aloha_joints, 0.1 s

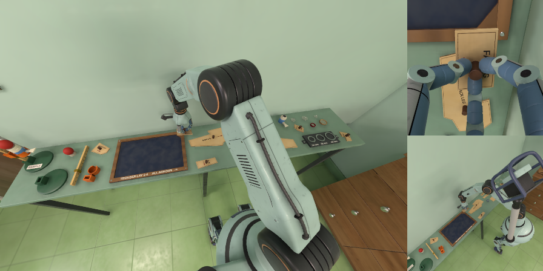R joints -22 43 81 -3 50 55, 533 225 92, 0 1 -100, 86 -52 0, 11, tips 0 -13 146, 12 7 146, -12 6 147. Torso joints 292. Base. Camera 42 197 713, 57 -10 -82, -17 -98 0
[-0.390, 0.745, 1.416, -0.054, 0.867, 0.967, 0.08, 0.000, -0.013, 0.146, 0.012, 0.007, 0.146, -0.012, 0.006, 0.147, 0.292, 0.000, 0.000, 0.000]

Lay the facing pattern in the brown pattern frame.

[-0.389, 0.746, 1.415, -0.053, 0.867, 0.965, 0.00, 0.000, -0.009, 0.144, 0.008, 0.005, 0.144, -0.008, 0.004, 0.145, 0.292, 0.000, 0.036, 0.000]
